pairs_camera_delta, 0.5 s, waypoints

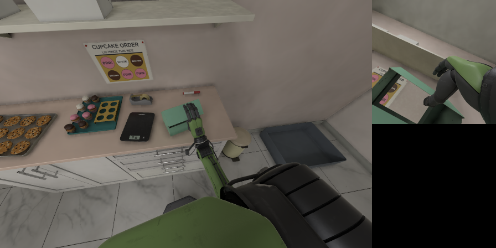R 1 -59 630, -39 -75 53, -2 -56 -83, 72, tips 16 3 124, 21 89 125, 4 92 125, -13 92 122. Base. Camera 645, 0 -59 -80

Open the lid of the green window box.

position x=+0 y=-1 z=+0 rotation rx=+0.5 ry=-1.3 rz=-0.2 grip=-17 thumb thumb_x=-1 thumb_y=+8 thumb_z=+0 index index_x=+0 index_y=-10 index_z=+0 middle middle_x=+0 middle_y=-10 middle_z=+0 ring ring_x=+0 ring_y=-10 ring_z=+0 | base forward=+0 left=+0 turn_left=+0.0
